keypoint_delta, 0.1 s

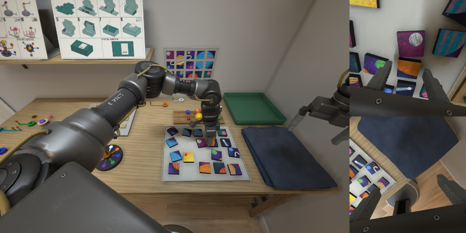R 461 338 279, 0 100 0, 88 0 -48, 110. L 185 556 425, 17 99 -2, 10 1 99, 60. Base. Head 29 43. Camera 609, 0 68 73, 100 0 0

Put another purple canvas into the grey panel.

R499500500 L519508501502498504513499503 B500500500
